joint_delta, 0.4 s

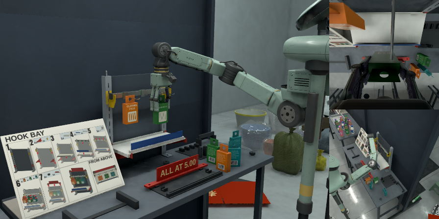R joints 10 111 -78 76 -72 106 -109, 707 289 308, 0 0 -100, -1 -100 0, 65. Torso joints 617. Base. Camera -335 1268 575, 71 -68 -19, -69 -72 0

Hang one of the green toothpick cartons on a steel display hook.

R504506502479499512475496
